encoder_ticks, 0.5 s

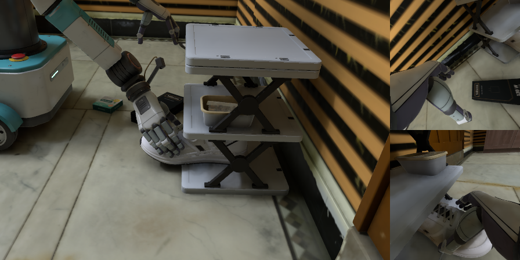R joints 24 0 -16 43 100 43 1, 490 -227 81, 65 8 -75, 7 -100 -4, 93, tips 15 -11 122, 21 104 119, 4 105 123, -13 105 119, -28 101 98. L joints 24 36 -59 107 -20 -61 75, 419 107 228, 0 0 -100, -100 0 0, 93, tips 15 10 122, 21 -103 119, 4 -105 123, -13 -106 119, -28 -102 98. Torso joints 33. Camera 494 -940 528, 5 86 -52, 100 -3 5
2322,2051,1865,2536,3185,2542,2057,93,15,-11,122,21,104,119,4,105,123,-13,105,119,-28,101,98,2327,2459,1371,3268,1821,1360,2898,93,15,10,122,21,-103,119,4,-105,123,-13,-106,119,-28,-102,98,33

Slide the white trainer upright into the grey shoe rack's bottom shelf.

2156,2159,1789,2748,3182,2494,1840,93,15,-11,122,21,104,119,4,105,122,-13,105,120,-28,101,99,2327,2459,1371,3268,1821,1360,2898,93,15,10,122,21,-103,119,4,-105,123,-13,-106,119,-28,-102,98,33
